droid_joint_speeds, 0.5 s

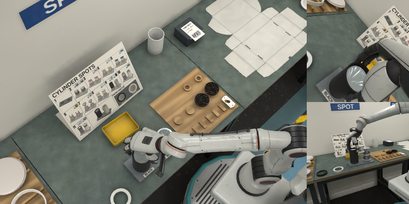R joints -40 -4 108 -36 52 23, 503 327 139, -1 -1 -100, 97 25 -1, 88, tips 21 12 177, 34 121 178, 9 121 178, -14 57 94, -30 56 84. Torso joints 325. Base. Camera 214 678 1566, 26 -36 -89, -76 -65 4

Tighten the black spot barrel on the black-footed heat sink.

[0.30, 0.02, -0.03, 1.14, -0.12, -1.81, 0.35, 0.000, 0.000, 0.000, 0.000, 0.000, 0.000, 0.000, 0.000, 0.000, 0.000, 0.000, 0.000, 0.000, 0.000, 0.000, 0.000, 0.000, 0.000, 0.000]
